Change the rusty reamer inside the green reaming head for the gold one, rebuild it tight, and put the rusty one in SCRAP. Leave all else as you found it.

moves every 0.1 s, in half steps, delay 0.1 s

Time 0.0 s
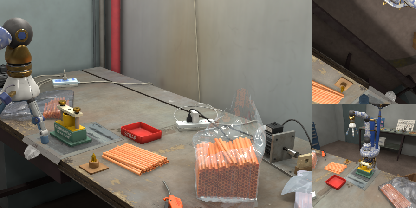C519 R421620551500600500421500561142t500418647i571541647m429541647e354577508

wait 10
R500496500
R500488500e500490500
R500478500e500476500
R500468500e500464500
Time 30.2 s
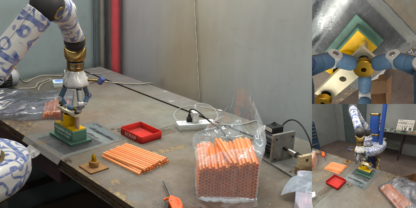C519 R436648672500600500441500420019t500482632i515510632m485510632e429547601

hold
R500500500500500500500
hold
Rt500505497i494494496m506495496
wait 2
R499498502500502500500t500502498i497497498m503498498
R499498502500504500500t500499500i499500500m501500500
R499498502500516500500i501501500m499501500
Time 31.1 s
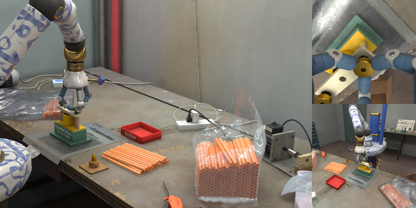C519 R436648672501600500440500420020t500481632i515509632m485509632e429547601

R501498503499534502500t500499500i501501500m498501500
R499500502499562502500t500498500i502501500m498501500
R500500500500592500500t500497500i502501499m497501500
R500500500498610499500i502501499
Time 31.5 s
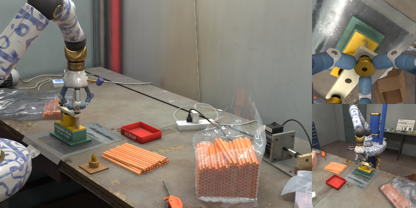C519 R436648672500600500422500438024t500480632i518511633m484511632e427546602

R500500500498616499500
R500500500500618500500m499500500
R501498498500618500500m499500500
R501498498498616499500t500499501i501500501m498500500
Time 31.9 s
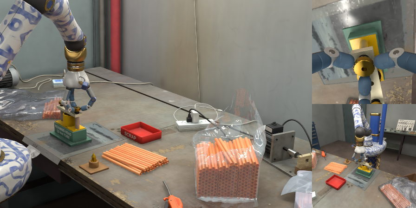C519 R436648672500600500401500515028t500478632i519512632m482512632e421543605

R500500500498616499500
R500500500498616499500
R500500500500618500500
R500500500500618500500
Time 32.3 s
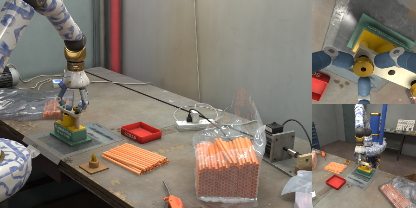C519 R436648672500600500446500584030t500477633i520512632m480512632e415541608

R501500498498616499500
R500500500498616499500
R500500500500618500500
R500498500500618500500
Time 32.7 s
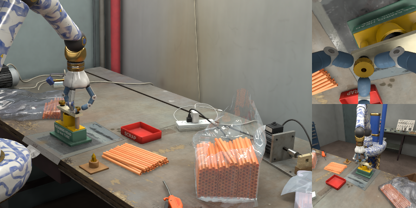C519 R436648672500600500528500596031t500477633i520512632m480512632e409540611

R501498498498616499500
R500500500498616499500
R500500500501616498500
R500500500501616498500
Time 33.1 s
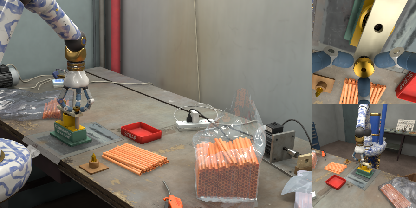C519 R436648672500600500591501543031t500477633i520512632m480512632e405539614

R500500500500616500500
R500500500498618499500
R501498498498618499500
R501498498501616498500e483500508
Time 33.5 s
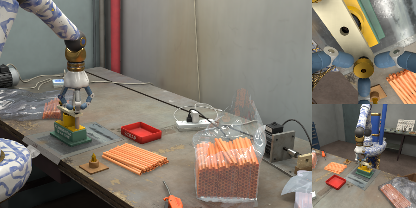C519 R436648672500600500592500460031t500477633i520512632m480512632e400539617

R500500500501616498500
R500500500500616500500
R500500500500618500500
R500500500498602499500
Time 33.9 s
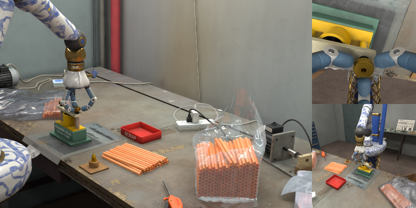C519 R436648672500600500531500405031t500477633i520512632m480512632e396539619

R500500500498578499500
R500500500500548500500
R501500498501522498500
hold
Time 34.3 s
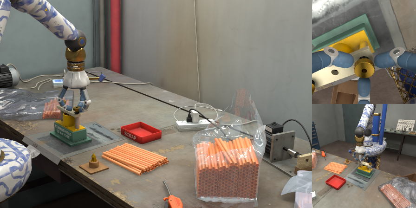C519 R436648672500600500473500404031t500477633i520512632m480512632e393540621

R500498500
hold
hold
R500500500500498500500t500504500i497498500m502498500
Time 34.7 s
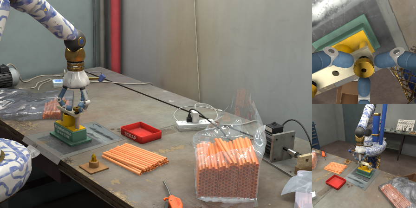C519 R436648672500600500470500405031t500477633i520512632m480512632e392540621

R500500500499494502500t500506500i496498500m504498500
R500500500499488502500i496498500m504498500
R500500500500478500500t500504500i496498500m504498500
R500500500500454500500t500498500i496498500m500500501
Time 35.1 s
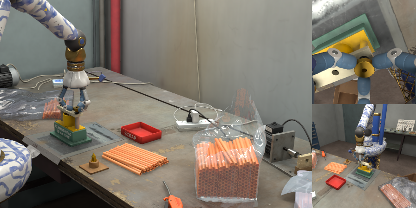C519 R436648672500600500474500403023t500481633i517510633m482510632e393540621

R498500499500428500500t500500499i499499499m501499499
R501500498500404500500t500503498i496497497m505498497
R500500500500388500500t500506496i493495494m509496494
R500500500501380503500t500507496i492494494m510495494
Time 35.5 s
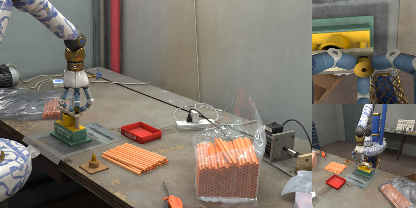C519 R436648672500600500522500402022t500481633i516510633m483509632e395540619

R500498500501378503500m509496495
R500498500500376500500t500505497
R500498500500378500500
R499498502499378502500
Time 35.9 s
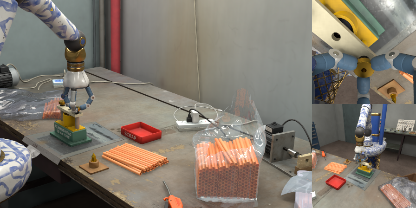C519 R436648672500600500589500455020t500482632i515510632m484508632e400539616

R499498502501378503500
R500498500502378501500
R500498500502378501500
R500498500500378500500
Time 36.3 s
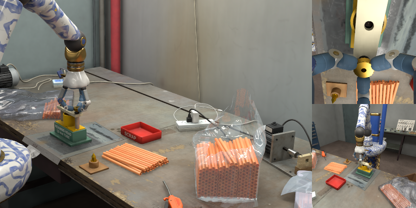C519 R436648672500600500591500541020t500482632i515509632m484509632e405539613

R500498500500376500500
R500498500500376500500
R500498500499378502500
R500498500499378502500
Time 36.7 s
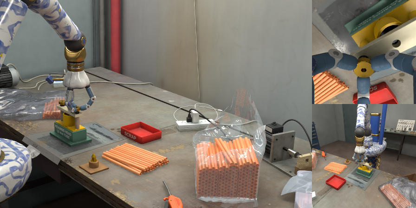C519 R436648672500600500526500597020t500482632i515509632m484508632e410539611

R497498501502378501500
R498498499502378501500
R500498500500378500500
R500498500500378500500
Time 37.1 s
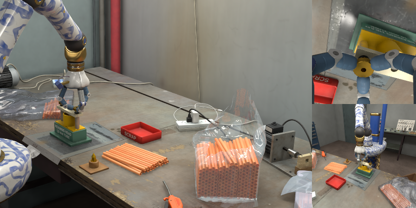C519 R436648672500600500441500581020t500482632i515509632m484508632e415541608

R500498500502378501500
R500498500502378501500
R500498500500378500500e537514481
R500498500500376500500
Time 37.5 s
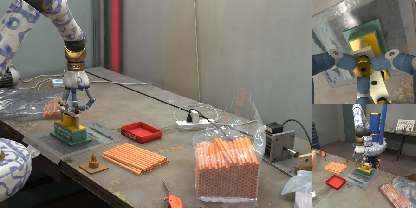C519 R436648672500600500400500506020t500482632i515509632m484508632e421543605

R500498500502382501500
R499498502502404501500
R499498502502432501500
R499498502500464500500
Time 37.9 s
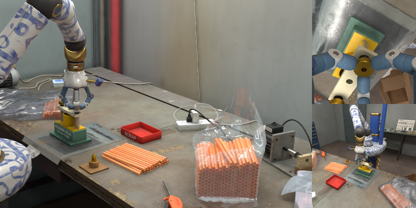C519 R436648672500600500427500431020t500482632i515509632m484509632e428546602

R500498500500488500500
R499498502500498500500
hold
Rt500504498i494496497m505497497
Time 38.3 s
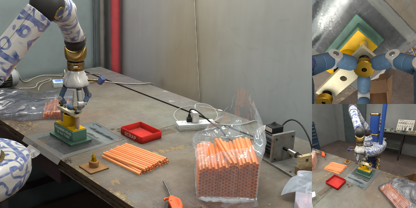C519 R436648672500600500440500420020t500482632i515509632m484509632e430547601

R500498500500502500500t500501499i498499499m502499499
R500498500500508500500t500499500i501500500m499500500
R500498500500524500500t500498500i501500500m499501500
R500498500500544500500t500498500i501501500m499501500
R500500500498574499500t500498500i501501500m498501500
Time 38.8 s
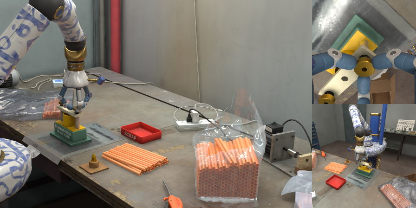C519 R436648672500600500434500425023t500481632i517510633m483509632e429546601

R500500500498600499500t500497499i502502499m497501499
R500500500500614500500t500498500
R498500499500616500500m499501500
R500500500500618500500i501500500
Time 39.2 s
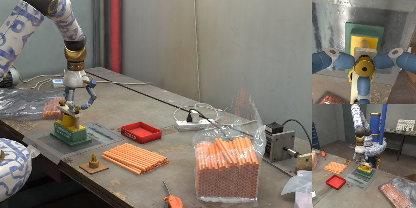C519 R436648672500600500402500481028t500478632i519512632m481510632e423543604

R500500500498618499500m499501501
R500500500498616499500
R500498500500616500500t500499500
R500498500500616500500
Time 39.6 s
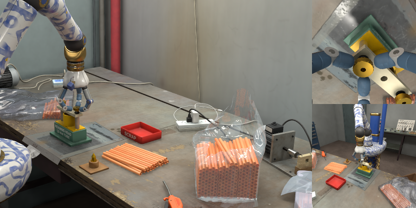C519 R436648672500600500421500561029t500477632i520512632m480511632e417541607

R501500498500616500500
R500500500500616500500
R500500500500618500500
R500500500498618499500
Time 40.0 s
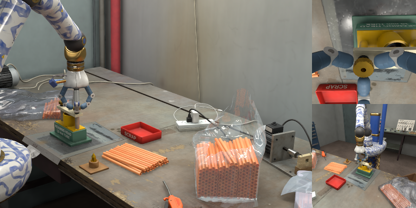C519 R436648672500600500494500600030t500476632i520512632m480512632e411540610

R500500500498618499500
R500498500500616500500
R501498498500616500500
R501500498500616500500
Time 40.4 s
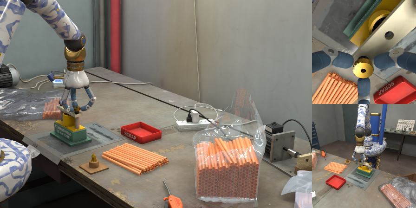C519 R436648672500600500571500570030t500476632i520512632m480512632e406539613

R500500500500618500500
R500500500500618500500
R500500500498618499500
R500500500499616497500
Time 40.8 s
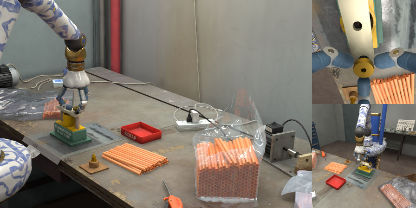C519 R436648672500600500600500493030t500476632i520512632m480512632e402539615

R500500500499616497500
R500498500501616498500e483500508
R500500500500618500500
R501500498500618500500
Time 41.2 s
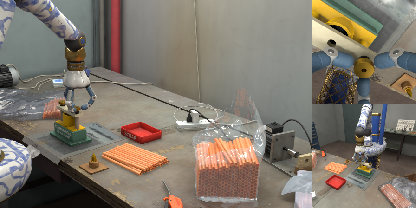C519 R436648672500600500561500420030t500476632i520512632m480512632e398539618

R500500500500612500500
R500500500499592497500
R500500500499568497500
R500498500500536500500
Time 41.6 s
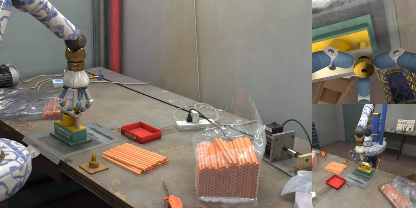C519 R436648672500600500486500401030t500476632i520512632m480512632e394540620

hold
R501500498500502500500
hold
hold
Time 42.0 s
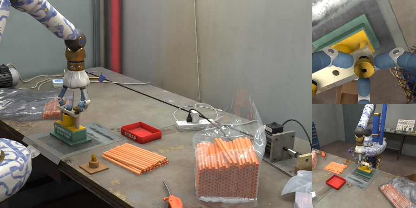C519 R436648672500600500470500405030t500476632i520512632m480512632e393540621

R500498500500498500500t500503500i498499500m502499500
R500498500500496500500t500505500i496498500m504498500
R500500500500488500500
R500500500500476500500t500504500i496498500m504498500
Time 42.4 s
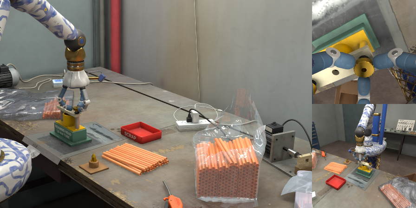C519 R436648672500600500472500404025t500480632i517510632m482510633e393540621

R500500500500452500500t500498500i501500500m504498500
R500500500500428500500t500500499i499499499m502499498
R500500500500406500500t500503498i495497497m505497496
R500500500499390502500t500506497i492495495m508496494
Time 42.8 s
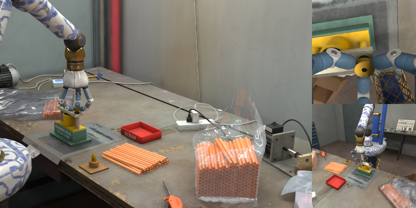C519 R436648672500600500513500401022t500480632i517510632m483508632e394540620

R500500500499382502500i492495495m509496495
R500498500501380503500m509497495
R500498500502380501500
R502498501502380501500
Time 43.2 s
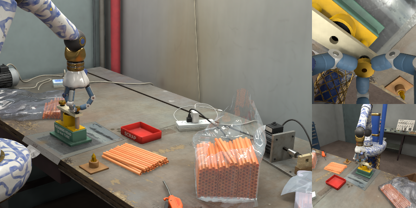C519 R436648672500600500583500444019t500482631i515510631m484507632e399539617

R500498500500380500500
R500498500499380502500
R500498500499380502500
R500498500500380500500
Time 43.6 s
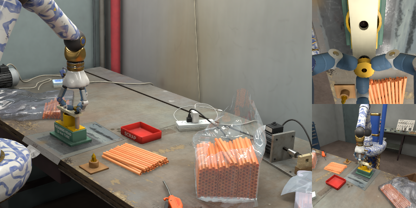C519 R436648672500600500596500527019t500482631i515509631m484507632e403539614

R499498502502378501500
R499498502501380503500
R499498502500380500500
R499498502500380500500
